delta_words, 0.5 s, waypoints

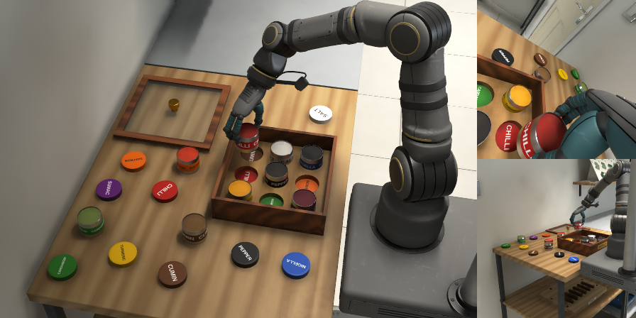R 12 935 992, 0 100 1, -76 1 -65, 45, tips 13 10 104, 18 68 105, 3 66 105. Base. Camera 1887, 0 72 70, 100 1 0

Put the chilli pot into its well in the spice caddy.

R left 2 down 16 near 26 ccw 2 close 14t501521496i499487498m500491498 B500500500
